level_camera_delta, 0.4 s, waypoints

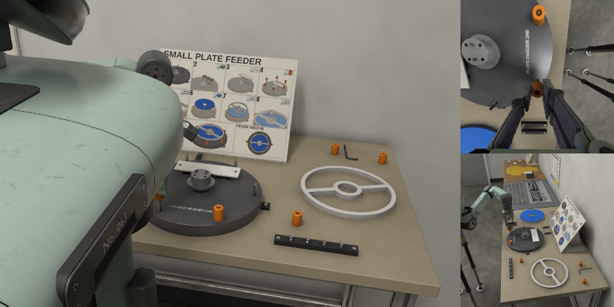R -134 486 807, 0 100 0, -17 0 -99, 20. Base. Camera 589, 2 45 89, 100 -4 0

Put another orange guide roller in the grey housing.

R500529500500500500494 B500500500
